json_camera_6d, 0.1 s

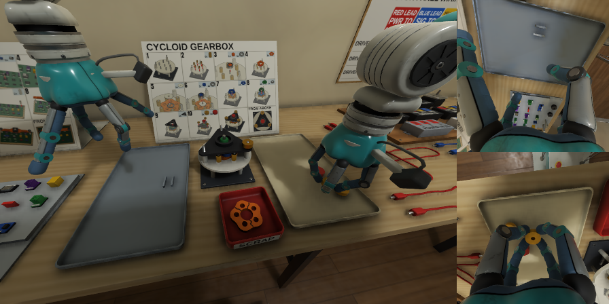R 204 61 308, 0 79 62, -74 -42 53, 20, tips 0 -16 123, 17 0 123, 0 17 123, -16 0 123. L -215 -22 278, -1 79 62, 91 26 -33, 62, tips 0 37 123, 96 0 108, 0 -38 123, -95 0 110. Base. Head -10 38. Camera 285, 0 -79 -62
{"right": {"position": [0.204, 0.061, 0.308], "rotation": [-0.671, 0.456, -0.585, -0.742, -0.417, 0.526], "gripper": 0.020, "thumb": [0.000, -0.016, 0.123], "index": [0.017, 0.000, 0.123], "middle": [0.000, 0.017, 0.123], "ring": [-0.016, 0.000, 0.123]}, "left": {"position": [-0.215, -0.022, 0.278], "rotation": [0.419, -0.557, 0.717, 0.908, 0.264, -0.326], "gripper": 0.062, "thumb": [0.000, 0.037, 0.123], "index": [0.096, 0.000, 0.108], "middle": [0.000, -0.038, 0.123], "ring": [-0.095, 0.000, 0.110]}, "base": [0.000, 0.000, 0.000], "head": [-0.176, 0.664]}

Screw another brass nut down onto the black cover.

{"right": {"position": [0.190, 0.044, 0.308], "rotation": [-0.554, 0.511, -0.657, -0.833, -0.344, 0.434], "gripper": 0.005, "thumb": [0.000, -0.007, 0.119], "index": [0.002, 0.000, 0.116], "middle": [0.000, 0.003, 0.116], "ring": [-0.004, 0.000, 0.117]}, "left": {"position": [-0.215, -0.022, 0.278], "rotation": [0.419, -0.557, 0.717, 0.908, 0.264, -0.326], "gripper": 0.062, "thumb": [0.000, 0.037, 0.123], "index": [0.096, 0.000, 0.108], "middle": [0.000, -0.038, 0.123], "ring": [-0.097, 0.000, 0.108]}, "base": [0.000, 0.000, 0.000], "head": [-0.176, 0.664]}
